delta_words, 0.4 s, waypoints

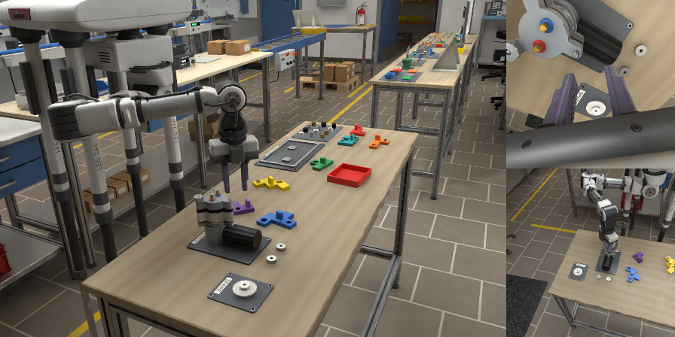R -60 452 972, 0 100 -1, 97 0 25, 33. Base. Camera 628, -1 39 92, 100 4 0

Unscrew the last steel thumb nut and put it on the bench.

R left 78 up 8 away 14 cw 41 close 1 B500500500
